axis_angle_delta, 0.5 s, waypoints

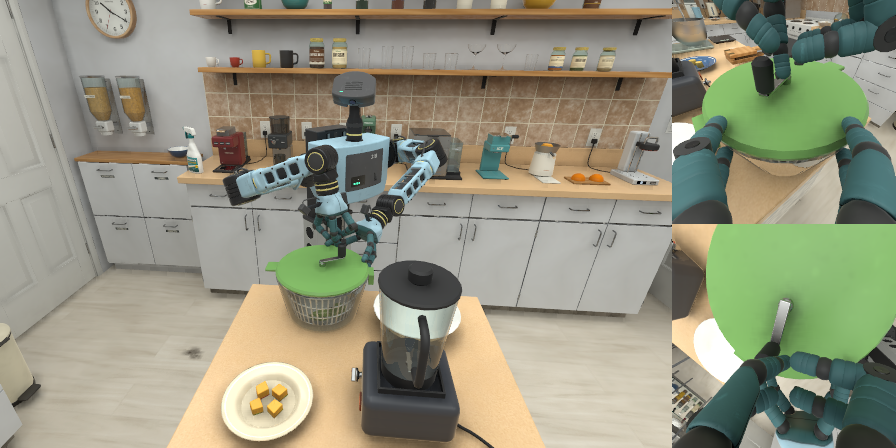R 423 -398 191, 23 4 -97, -97 4 -23, 0, tips 1 1 132, 19 13 105, -19 12 105, -19 -13 106. L 415 -350 132, 13 -90 -41, -99 -15 0, 112, tips 19 67 131, 19 -66 131, -19 -65 131, -19 66 131. Camera 1055 -938 628, -69 59 -42, 64 77 1

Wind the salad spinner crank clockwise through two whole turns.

right position: 2.4 -0.4 -0.1; rotation: -0.96 -0.27 0.03 0.3; thumb: 0.0 0.0 0.0; index: 0.0 0.0 0.0; middle: 0.0 0.0 0.1; ring: 0.0 0.0 0.0
left position: -0.3 -0.2 -0.6; rotation: 0.78 0.44 -0.44 0.7; thumb: -0.2 -0.1 0.1; index: 0.0 0.0 0.0; middle: 0.0 0.5 0.2
